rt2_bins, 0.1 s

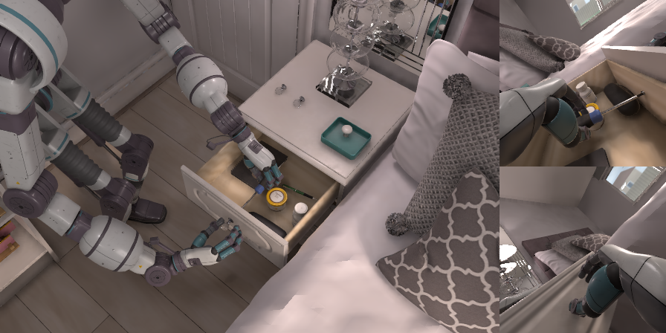R 515 -183 580, 46 89 0, 82 -42 38, 52, tips 28 18 154, 33 91 154, 9 91 154. L 588 23 568, 23 -11 -97, -88 39 -26, 25, tips 21 -34 153, 32 -78 154, 9 -80 154. Base. Camera 793 -896 2018, -15 55 -82, 97 23 -3

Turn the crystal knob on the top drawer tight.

0 130 126 126 128 128 128 164 127 129 128 128 128 128 128 128 128 128 128 128 128 128 128 233 128 128 128 128 128 128 128 128 128 128 128 128
